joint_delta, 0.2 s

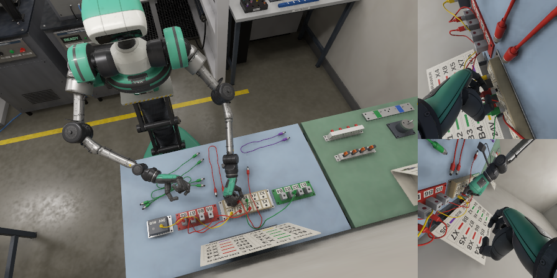R joints 61 23 -79 76 -4 0 -17, 635 84 1067, 95 25 -17, -26 97 0, 14, tips 17 27 107, 17 67 108, 7 43 75, -10 40 66, -22 39 59. L joints 42 38 -55 57 32 -4 -46, 686 336 905, 77 44 -46, -49 87 2, 2, tips 18 -34 106, 18 -57 108, 6 -45 63, -10 -43 56, -22 -42 50. Torso joints 382. Base. Camera 887 168 2021, -46 9 -88, 24 97 -3

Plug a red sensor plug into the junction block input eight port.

R501498499496500502500501t500500500i500500500m500500499r500500500l500500500 L502492491479503518502498t504479488i505521485m500501501r500500500l501501501 B500500500
